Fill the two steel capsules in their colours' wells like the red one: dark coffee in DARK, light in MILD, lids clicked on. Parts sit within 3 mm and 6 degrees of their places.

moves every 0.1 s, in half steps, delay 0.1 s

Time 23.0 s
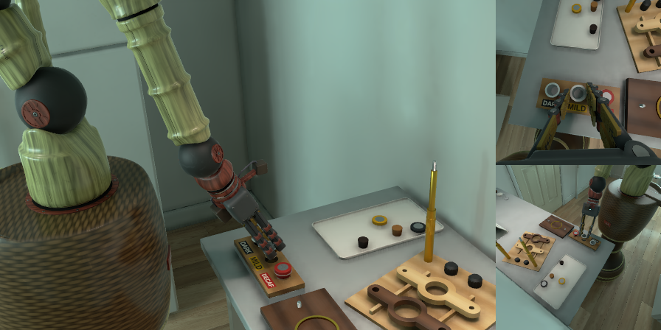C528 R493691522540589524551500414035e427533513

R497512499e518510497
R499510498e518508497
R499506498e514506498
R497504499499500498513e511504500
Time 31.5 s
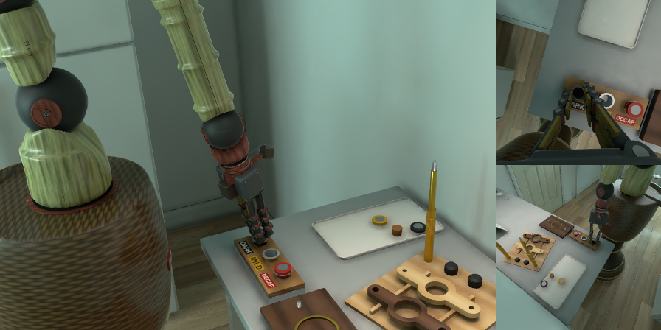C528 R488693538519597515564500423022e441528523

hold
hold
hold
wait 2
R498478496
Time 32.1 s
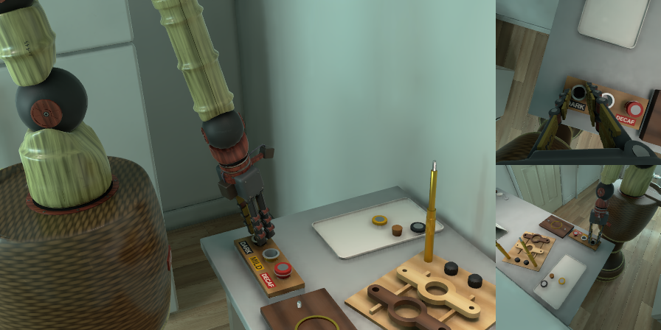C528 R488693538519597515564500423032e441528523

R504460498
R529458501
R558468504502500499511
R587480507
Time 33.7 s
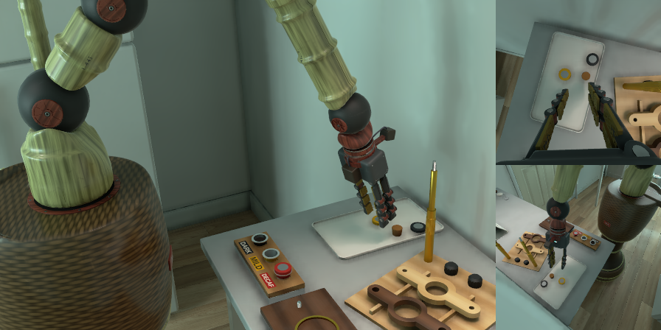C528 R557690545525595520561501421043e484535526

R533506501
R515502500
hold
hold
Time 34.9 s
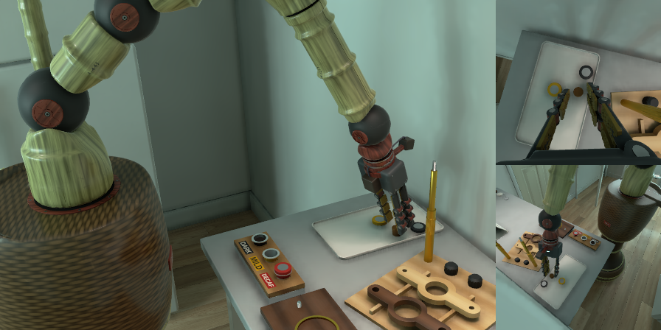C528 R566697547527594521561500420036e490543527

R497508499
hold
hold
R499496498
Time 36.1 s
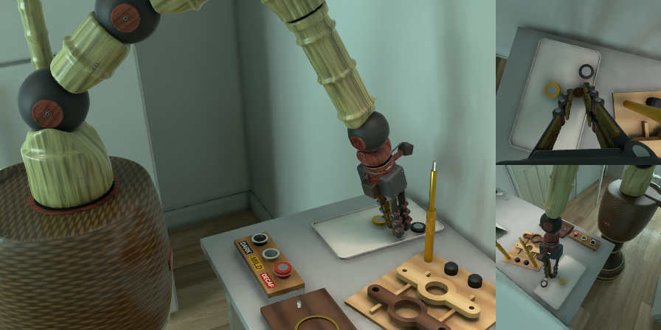C528 R566700547528594521561499420022e491546527

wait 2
R497482499
R495466498
R484450493
R465448489501500502500
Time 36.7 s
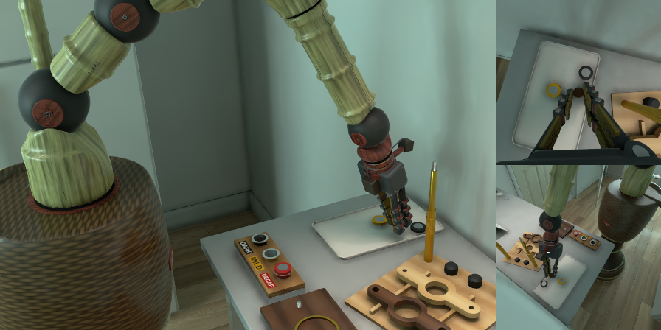C528 R567696547528594521561499420022e490543527

R440450481501502502500
R417460472499504503500
R405472468497504503500
R402482467498504505500
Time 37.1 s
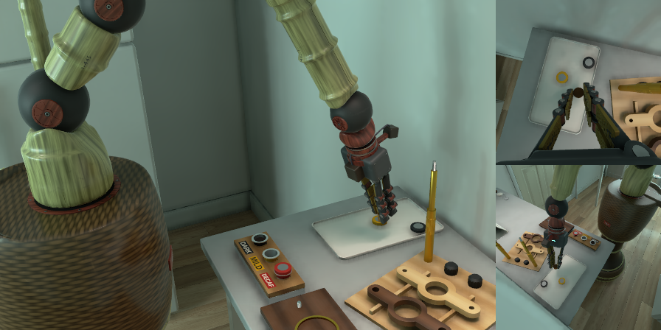C528 R555687543527594520559500420022e481532525

R400490468498506505500
R399494466
R397496467498504505500
R397498467498506505500
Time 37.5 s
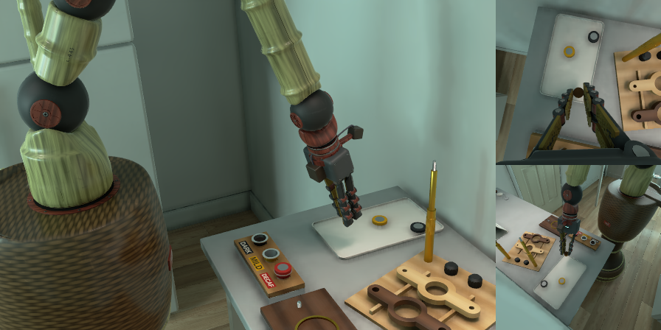C528 R534684536526595517556500417022e469525522

R403502469498506505500
R405504470498504505500
R419506473497504503500
R434506477497504503500
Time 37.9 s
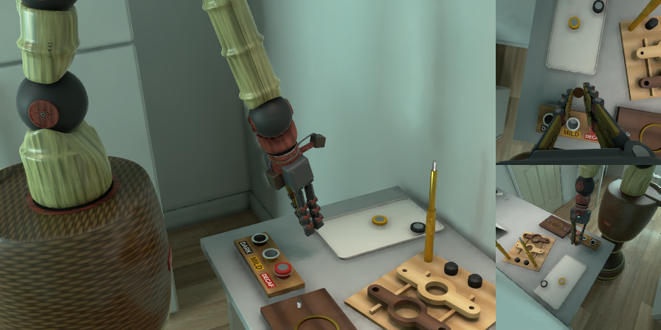C528 R513684530524596515553500415022e456522519

R452506483497504503500
R468506490
R482504494499502503500
hold
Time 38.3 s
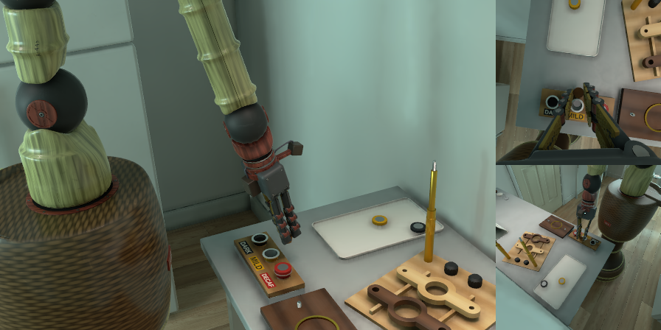C528 R503686526523597513551500414022e449522517

hold
hold
hold
R484498493
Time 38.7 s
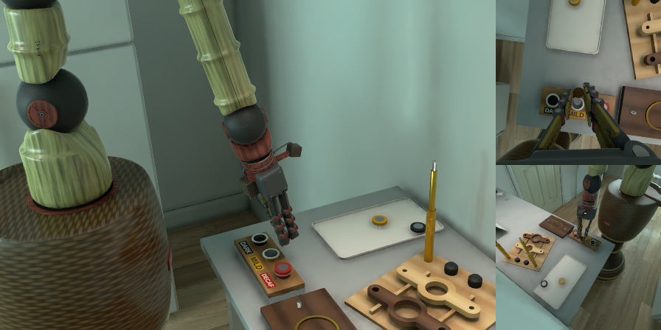C528 R502686526522597513550500414022e450522517

R474500489
R466502486
R468506485
R476510490
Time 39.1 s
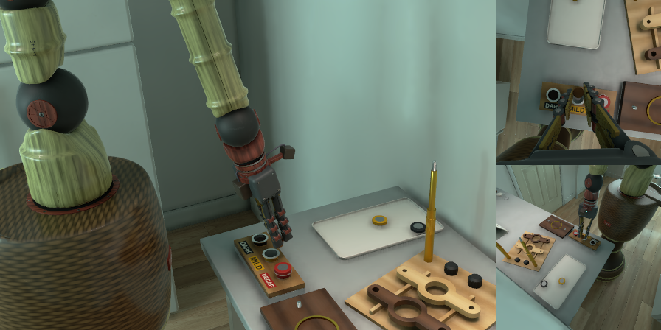C528 R498687524522597513551500414022e446522516

R485512495
R492514497
R497514497
R497514499
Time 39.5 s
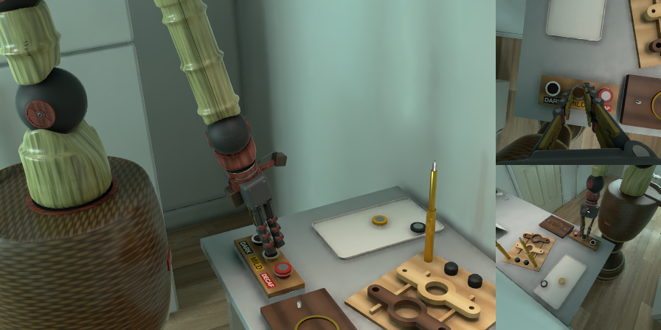C528 R494690523522597513551500414022e443525516

R497510499
R497506499
R497502499502500499510
hold
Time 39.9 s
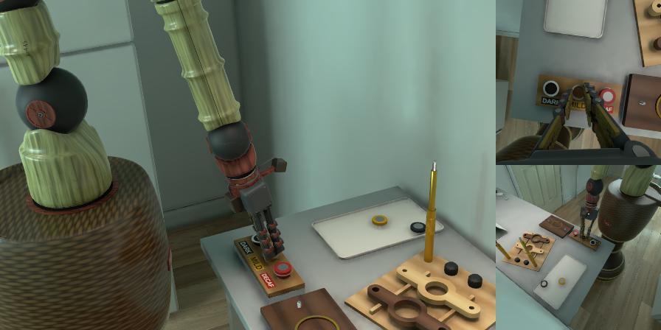C528 R494693523522597513550500414022e444528516

R499498498
hold
hold
hold
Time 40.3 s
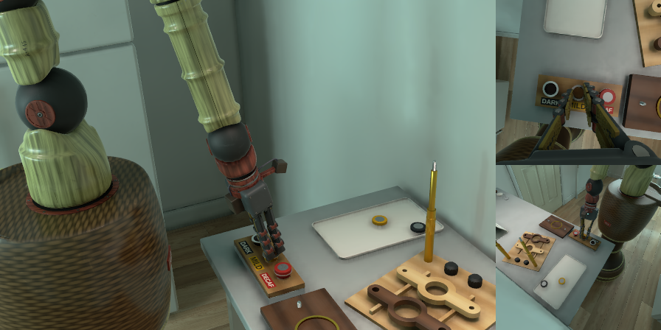C528 R494693523522597513550500414023e443528515

hold
hold
hold
hold
R497480499
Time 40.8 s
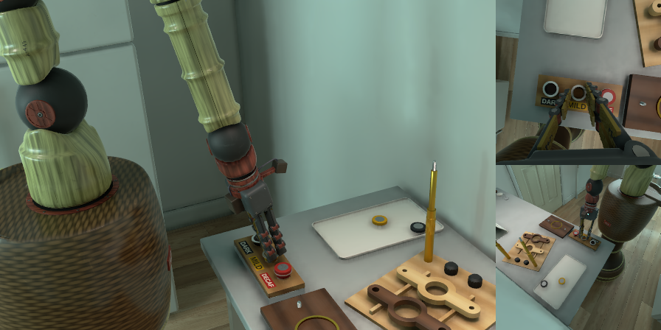C528 R494693523522597513551500414032e443528515

R501462502
R525458513499506498500
R548468528499514498519
R573480541501522497500
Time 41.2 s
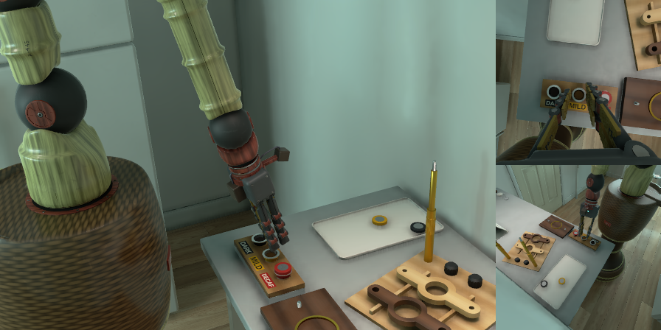C528 R498686525523596512548500412032e444523516

R586490551500526496500
R591496553501530493500
R589500554501532493500
R590502551501534493500
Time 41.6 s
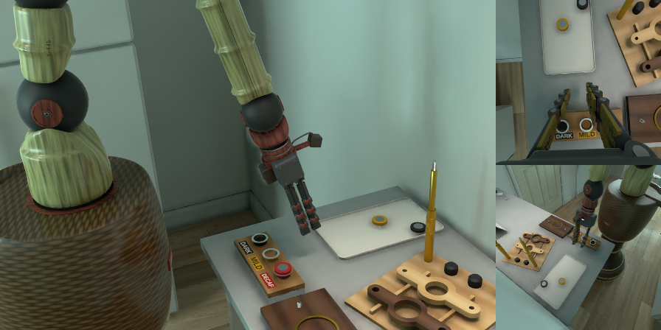C528 R517685536528596507529499404038e454523524

R592504551501534491500
R592506551501534491500
R590508551502534490500
R588512550502534490500
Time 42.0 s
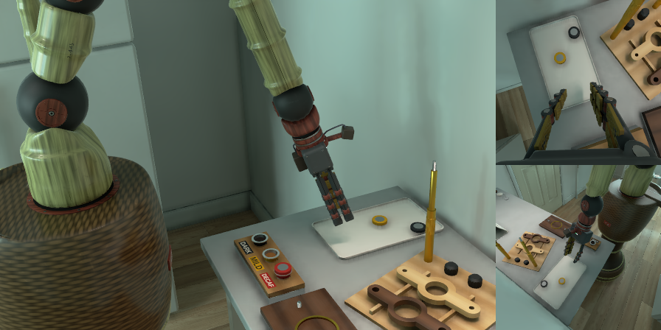C528 R536687548534594499503498400051e467527535

R584512547501532493500
R572512539501528493500
R559514532501524493500
R540510523502516495500
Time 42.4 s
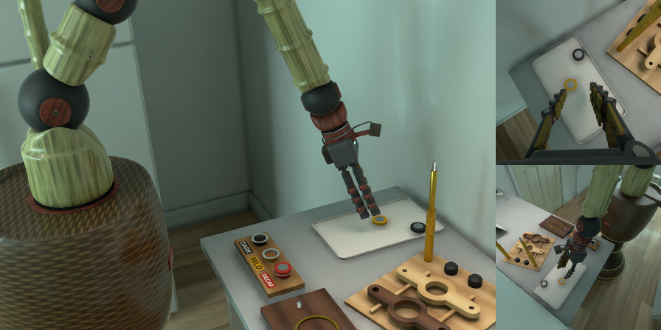C528 R553691558537593492481499402051e477535545

R527506513
R512504504
R502500499499500498500
R497496499
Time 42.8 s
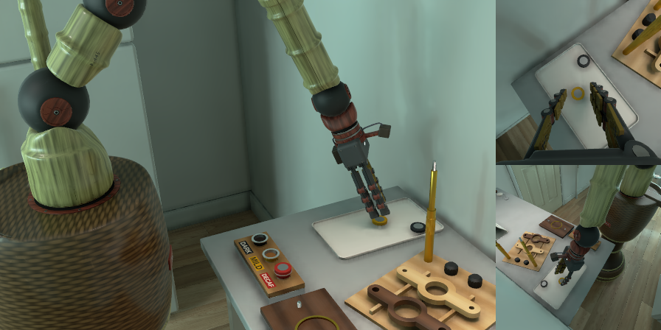C528 R559694560537592491476500403051e481540548

hold
hold
hold
hold
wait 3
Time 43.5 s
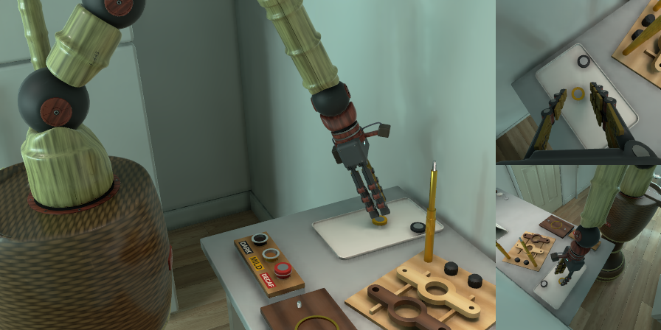C528 R559693561538592490476500403051e481540548

R498510496500500500497
R499524498
R499532498
R500526500
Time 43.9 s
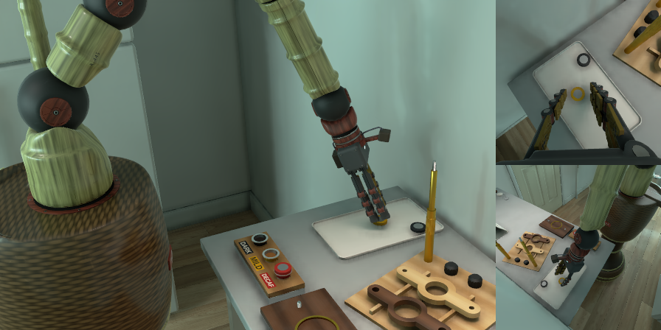C528 R559697561537592490476500403051e482542549

R497518499
R497510499
hold
R497500497
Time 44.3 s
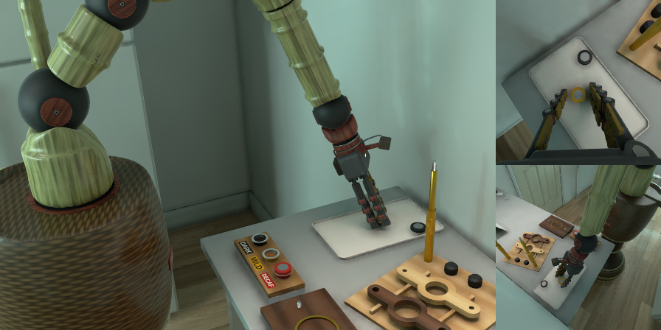C528 R559701561538592490476500403048e483546549

hold
R497496497502500499481
R499496498
hold
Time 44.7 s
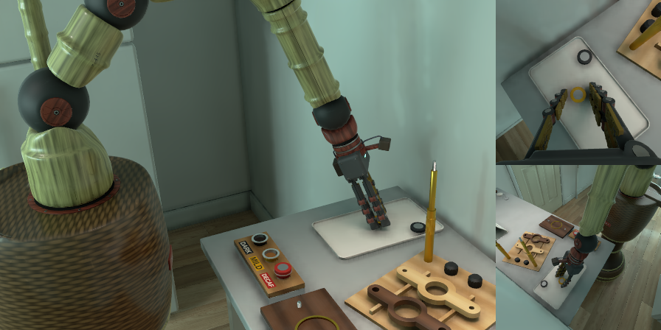C528 R559701561538592491476500403048e483547549

hold
hold
hold
hold
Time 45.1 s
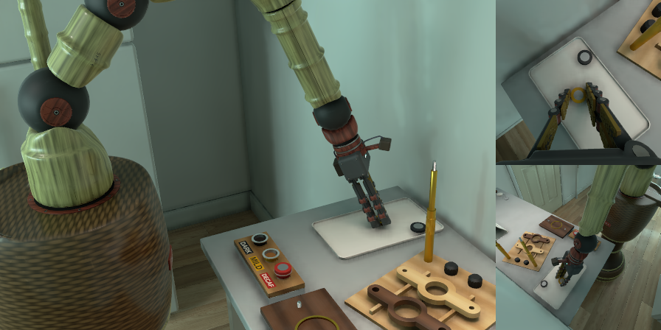C528 R559701561538592491476500403034e484547549

hold
R497496497500500500495
hold
hold
hold
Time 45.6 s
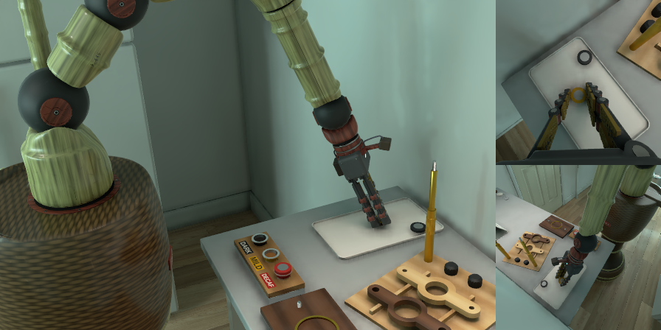C528 R559701561538592491476500403033e484546549

hold
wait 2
R497482499
R495466498
R485450489
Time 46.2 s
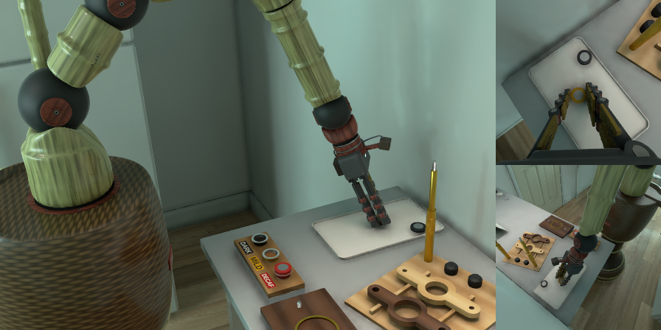C528 R559700561538592491476500403033e483546549

R469448478
R447450461500504500500
R424462447500506500500
R414474438500508500500
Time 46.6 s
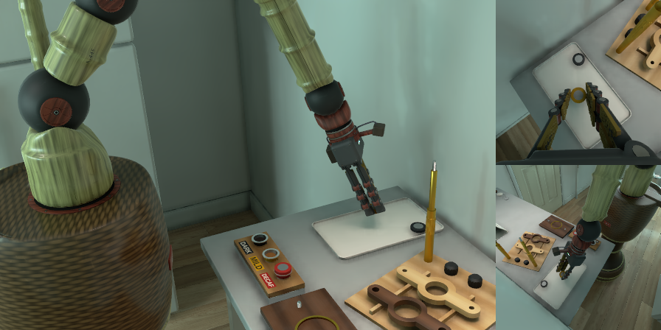C528 R553690556538592490475500403033e477536545

R413482436498508501500
R413490436498510501500
R413494436499510503500
R413496436501510502500
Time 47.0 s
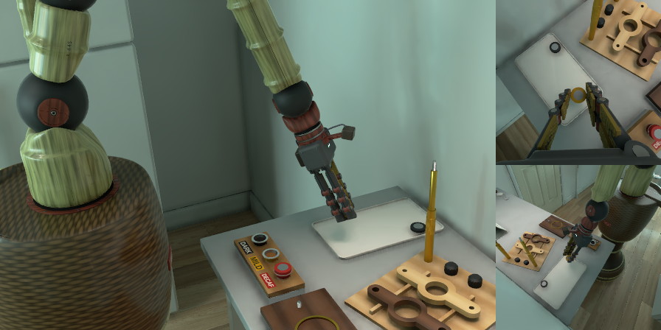C528 R535686544538592488469501405033e463529538

R413496436500510500500
R414500438498510501500
R418502443498508501500
R432504450499508503500
